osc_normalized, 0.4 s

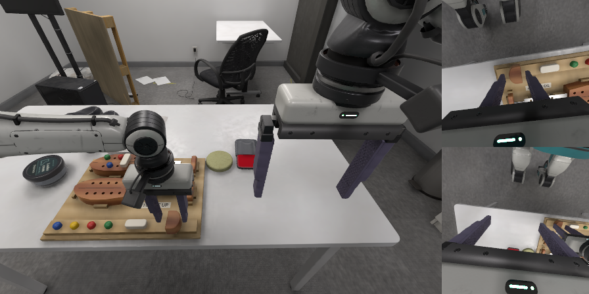R 351 -126 276, 0 0 -100, 0 100 0, 128. L 409 128 80, 0 0 -100, -2 100 0, 54. Base. Camera 154 1 534, 75 1 -66, 1 -100 0

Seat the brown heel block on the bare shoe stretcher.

[0.000, 0.000, 0.000, 0.000, 0.000, 0.000, -1.00, 0.017, -0.006, -0.143, 0.000, 0.000, 0.000, 0.16, 0.000, 0.000, 0.000]
